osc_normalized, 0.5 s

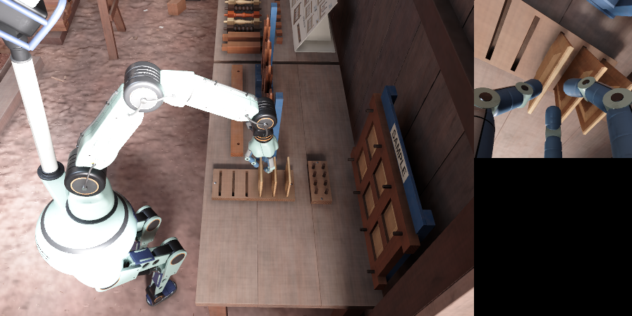R 447 -278 140, 4 -3 -100, 76 -64 5, 27, tips 0 -21 147, 19 10 147, -18 11 146. Base. Camera -136 -850 1289, 37 46 -81, 77 -63 0

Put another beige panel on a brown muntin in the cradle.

[-0.006, -0.009, -0.170, -0.011, 0.008, 0.000, 0.62, 0.000, 0.000, 0.000, 0.000, 0.000, 0.000, 0.000, 0.000, 0.000, 0.000, 0.000, 0.000]
